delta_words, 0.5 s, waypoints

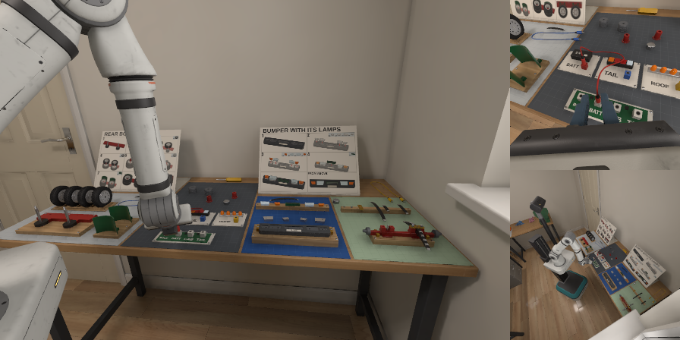R -256 360 607, -21 62 76, 97 1 26, 20. Base. Camera 425, -1 32 95, 100 4 0

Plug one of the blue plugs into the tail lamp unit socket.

R left 33 up 46 away 42 tipnear 18 ccw 20 tipright 6 open 12
